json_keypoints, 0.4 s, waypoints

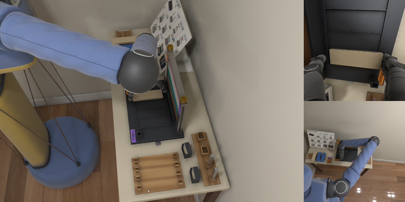R 632 -207 907, 9 0 -100, -99 8 -9, 152, tips 0 -95 175, 15 91 178, -15 91 178. Base. Camera 456 -1074 2066, 13 57 -81, 97 -22 0
{"arm": {"points": [620.8, -207.6, 1026.2, 717.3, -214.2, 914.6, 546.3, -200.5, 898.8], "thumb": [0.0, -94.6, 175.3], "index": [15.2, 90.7, 177.7], "middle": [-15.2, 91.0, 177.6]}, "base": [0.0, 0.0, 0.000]}

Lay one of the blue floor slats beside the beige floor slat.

{"arm": {"points": [604.9, -206.8, 1038.6, 719.4, -215.3, 945.6, 553.8, -202.0, 900.1], "thumb": [0.0, -94.9, 175.1], "index": [15.2, 92.7, 176.8], "middle": [-15.2, 93.0, 176.7]}, "base": [0.1, 0.0, 0.000]}
